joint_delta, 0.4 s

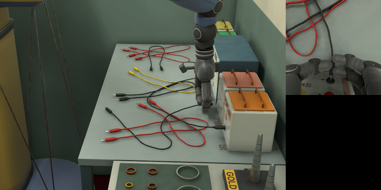R joints 82 51 -111 93 -61 -9 39, 760 -403 35, 6 -1 -100, -5 100 -1, 1, tips 0 -15 159, 15 6 161, -15 10 161. Torso joints 888. Base. Camera 604 -1704 682, -4 90 -43, 100 5 0

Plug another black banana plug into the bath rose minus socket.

R496491501483502504493499t500517489i500485490m500485491 B500500500
